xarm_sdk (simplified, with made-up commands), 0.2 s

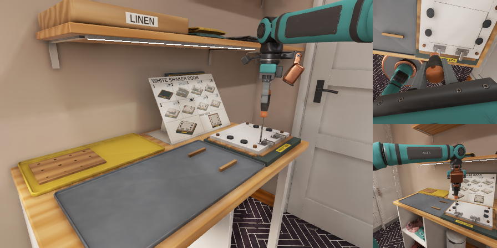R 599 9 213, 0 0 -100, 82 -57 1, 31. Base. Camera -92 430 352, 94 -18 -30, -19 -98 1
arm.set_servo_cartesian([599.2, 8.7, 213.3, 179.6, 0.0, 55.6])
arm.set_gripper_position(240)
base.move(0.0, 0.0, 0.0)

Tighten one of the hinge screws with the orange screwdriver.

arm.set_servo_cartesian([600.8, 7.2, 210.4, 180.1, 0.3, 17.1])
arm.set_gripper_position(197)
base.move(0.1, -0.1, 0.0)
